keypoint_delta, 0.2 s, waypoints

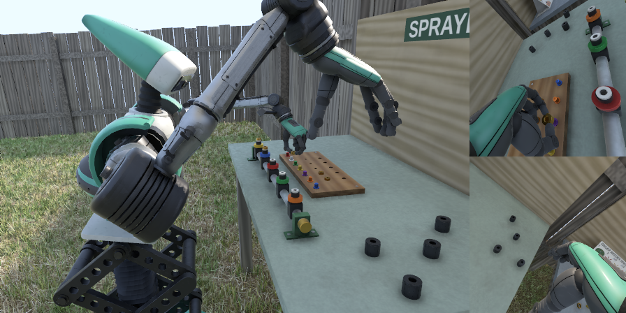R 179 129 516, 1 100 0, 99 -1 11, 96, tips 15 -12 123, 21 106 124, 4 106 125, -13 107 122, -28 104 102. L 210 380 1167, 1 100 0, -64 0 77, 7, tips 18 -30 106, 18 -62 108, 6 -44 64, -10 -41 57, -22 -41 52. Base. Camera 485, -1 31 95, 100 5 0

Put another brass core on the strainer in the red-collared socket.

R500500500t500500500i500500500 L458487472504499493494499505t500498498i501504498m500500499r500500500l501501500 B500500500
